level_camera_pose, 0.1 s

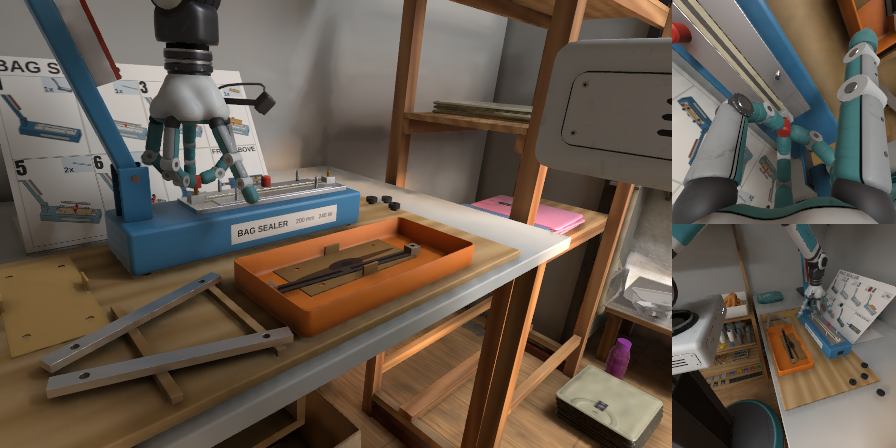R -191 155 573, 0 100 0, -75 0 -66, 11, tips 0 -13 132, 99 -32 140, 8 11 132, -8 11 132, -90 -30 145. Base. Camera 264, 2 33 94, 100 -6 0
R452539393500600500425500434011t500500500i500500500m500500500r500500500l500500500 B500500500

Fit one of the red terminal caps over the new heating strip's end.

R452540393500600500425500434000t500512490i500499499m493491492r506490492
